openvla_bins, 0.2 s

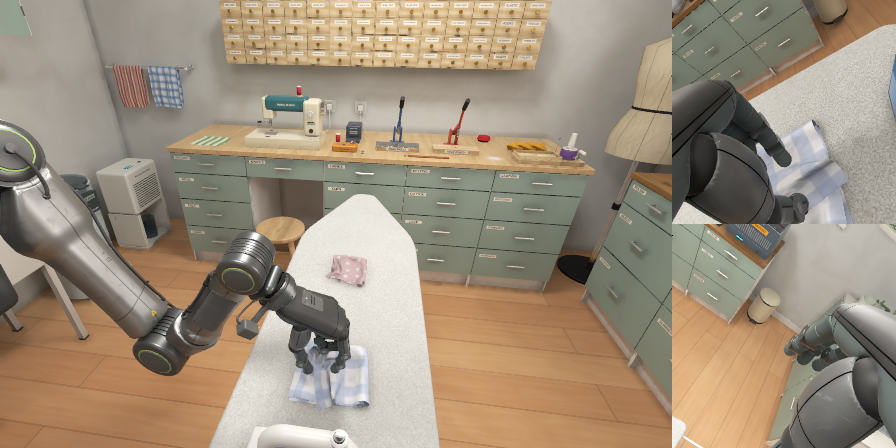R 52 -186 135, -1 88 48, 99 8 -11, 114, tips 18 -13 147, 25 124 148, 5 125 149, -15 125 145, -33 123 122. L -25 257 622, -1 87 48, -100 1 -5, 16, tips 18 -31 148, 18 -80 150, 7 -52 89, -12 -48 78, -25 -47 71. Camera 1469, 1 -88 -48

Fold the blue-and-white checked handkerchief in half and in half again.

128 128 128 128 128 128 255 128 128 128 128 128 128 128 128 128 128 128 128 128 128 128 131 130 126 129 129 129 36 128 128 128 128 128 128 128 128 128 128 128 128 128 128 128
